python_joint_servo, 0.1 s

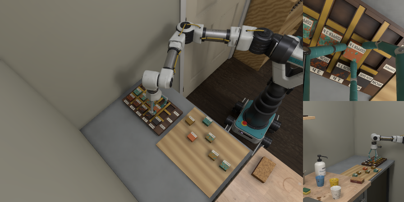R joints 97 72 -87 95 91 -95 -57, 564 -515 39, 0 1 -100, 18 98 1, 40, tips 0 -23 198, 24 14 199, -24 14 199. Torso joints 289. Base. Camera 965 -90 1145, -33 -37 -87, -61 79 -11
arm.servo_j([1.691, 1.255, -1.518, 1.652, 1.588, -1.651, -0.997])
arm.gripper.move(0.040)
arm.move_thumb(0.000, -0.023, 0.198)
arm.move_index(0.024, 0.014, 0.199)
arm.move_middle(-0.024, 0.014, 0.199)
torso.move(0.289)
base.move(0.000, 0.000, 0.000)

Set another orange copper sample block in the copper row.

arm.servo_j([1.691, 1.255, -1.518, 1.651, 1.590, -1.651, -0.998])
arm.gripper.move(0.042)
arm.move_thumb(0.000, -0.025, 0.198)
arm.move_index(0.026, 0.014, 0.199)
arm.move_middle(-0.025, 0.015, 0.199)
